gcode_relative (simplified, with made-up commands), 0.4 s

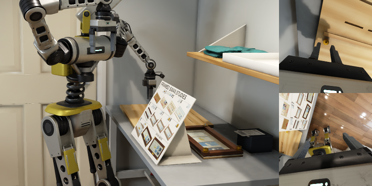R 303 -158 435, 0 0 -100, 0 -100 0, 110. L 6 585 66, 0 0 -100, 79 -61 0, 32. Base. Camera 1465 -1404 600, -60 77 -20, 79 62 3

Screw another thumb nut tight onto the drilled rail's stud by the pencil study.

T2 G91 G1 X1.3 Y2.0 Z-25.4 A-0.1 B-0.1 C-2.4 S32.4
